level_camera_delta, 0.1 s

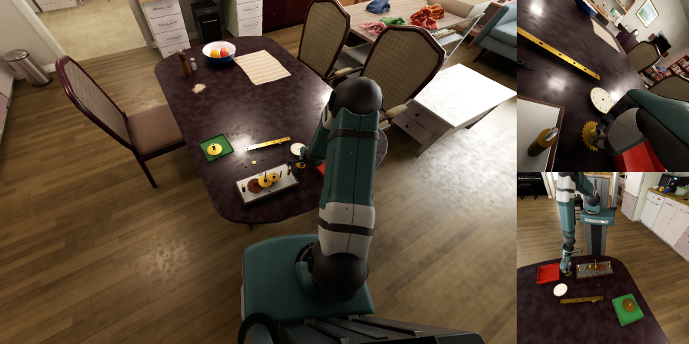R 216 813 578, 0 100 3, 13 -3 99, 2, tips 15 34 124, 16 58 125, 7 45 62. Base. Camera 863, 0 84 54, 100 0 0

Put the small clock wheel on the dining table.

R500501499500500500498t500501500i500499500m500500500 B500500500
